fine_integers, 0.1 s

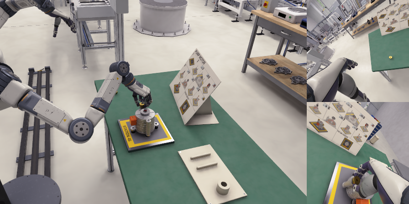R 578 -459 996, 0 1 -100, 69 -73 -1, 18, tips 14 30 124, 24 63 125, 7 63 125, -10 43 56, -22 42 51. L 495 86 1226, 0 0 -100, -100 0 0, 96, tips 15 12 123, 21 -106 124, 4 -106 125, -13 -107 122, -28 -104 102. Camera -128 -1220 1714, 60 58 -56, 71 -70 4
57804,-45936,99619,-29111,-11608,-39,1816,1389,2983,12395,2362,6310,12532,669,6288,12506,-1005,4293,5620,-2180,4156,5126,49470,8594,122598,22227,-22197,6,9600,1507,1199,12309,2107,-10565,12424,401,-10619,12530,-1251,-10689,12155,-2812,-10438,10221

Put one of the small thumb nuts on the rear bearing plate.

57893,-45986,99515,-30674,-6807,3,353,1674,4237,12061,2210,5537,12320,668,5889,12386,-1022,4289,5591,-2109,4068,5207,49560,8556,122561,22230,-22183,2,9600,1507,1199,12309,2107,-10565,12424,401,-10619,12530,-1251,-10689,12155,-2812,-10438,10221
